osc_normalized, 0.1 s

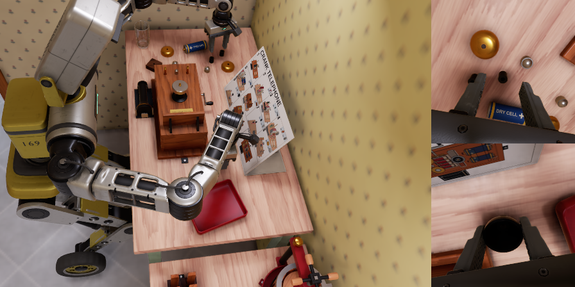R 487 -93 771, 0 0 -100, 3 -100 0, 46. L 540 372 842, 0 0 -100, -95 -30 0, 47. Base. Camera 253 -725 1844, 17 54 -83, 98 -16 10

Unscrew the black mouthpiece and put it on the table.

[0.000, -0.001, -0.005, 0.000, 0.000, 0.000, 0.35, 0.000, 0.000, 0.000, 0.000, 0.000, 0.000, 0.14, 0.000, 0.000, 0.000]
